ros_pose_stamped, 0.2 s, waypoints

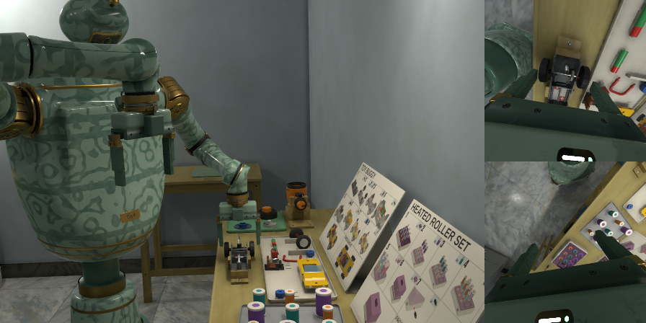R 387 -138 386, 0 0 -100, 0 100 0, 110. L 191 369 64, 2 0 -100, 78 62 1, 102. Base. Camera 1130 -748 569, -62 76 -17, 78 63 -4
right_pose: {position: {x: 0.3875, y: -0.1384, z: 0.3862}, orientation: {x: 0.000, y: -1.000, z: 0.001, w: 0.002}}
right_gripper: {position: 0.1100}
left_pose: {position: {x: 0.1910, y: 0.3692, z: 0.0640}, orientation: {x: 0.436, y: 0.900, z: 0.005, w: 0.006}}
left_gripper: {position: 0.1021}
base: {forward: 0.0000, left: 0.0000, turn_left: 0.000}

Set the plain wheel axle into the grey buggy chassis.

right_pose: {position: {x: 0.3874, y: -0.1386, z: 0.3861}, orientation: {x: 0.000, y: -1.000, z: 0.000, w: 0.002}}
left_pose: {position: {x: 0.1930, y: 0.3734, z: 0.0797}, orientation: {x: 0.444, y: 0.896, z: 0.004, w: 0.006}}
base: {forward: 0.0001, left: -0.0002, turn_left: 0.000}
